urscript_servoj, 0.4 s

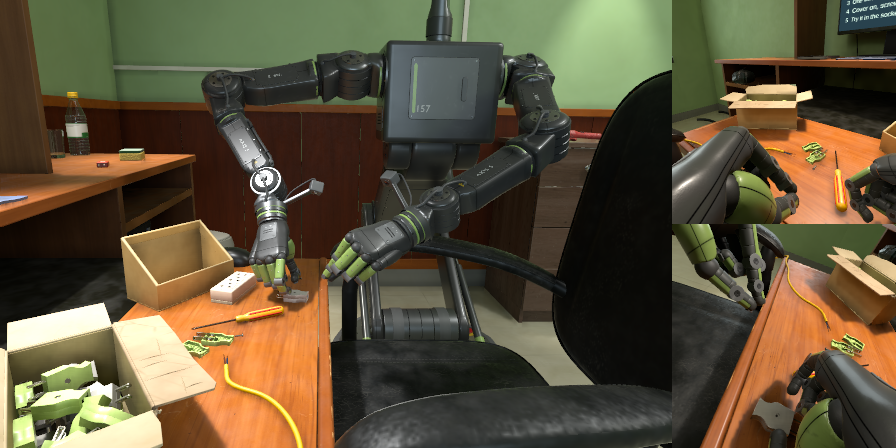R joints 50 79 -96 108 13 -22 98, 398 -351 21, 4 30 -95, 98 -18 -1, 24, tips 16 20 106, 16 74 107, 7 44 74, -10 40 66, -21 39 59. L joints 65 -10 -105 49 2 1 116, 495 -282 90, -14 -67 -73, -81 51 -31, 0, tips 14 -37 124, 18 -48 125, 6 -44 68, -10 -41 61, -21 -40 55. Torso joints 270. Camera 1155 -299 342, -97 4 -24, 4 100 1
servoj([0.8692, 1.3819, -1.6687, 1.8869, 0.2303, -0.3801, 1.7170]) # right
rq_move(192) # right
set_thumb([0.016, 0.020, 0.106]) # right
set_index([0.016, 0.074, 0.107]) # right
set_middle([0.007, 0.044, 0.074]) # right
set_ring([-0.010, 0.040, 0.066]) # right
set_little([-0.021, 0.039, 0.059]) # right
servoj([1.1313, -0.1735, -1.8347, 0.8616, 0.0344, 0.0107, 2.0261]) # left
rq_move(255) # left
set_thumb([0.014, -0.037, 0.124]) # left
set_index([0.018, -0.048, 0.125]) # left
set_middle([0.006, -0.044, 0.068]) # left
set_ring([-0.010, -0.041, 0.061]) # left
set_little([-0.021, -0.040, 0.055]) # left
set_torso([0.270])

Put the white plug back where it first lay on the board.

servoj([0.8045, 1.3419, -1.6394, 1.8407, 0.1420, -0.3657, 1.7883]) # right
rq_move(191) # right
set_thumb([0.016, 0.019, 0.106]) # right
set_index([0.017, 0.074, 0.107]) # right
set_little([-0.021, 0.039, 0.058]) # right
set_thumb([0.015, -0.041, 0.122]) # left
set_index([0.018, -0.049, 0.125]) # left
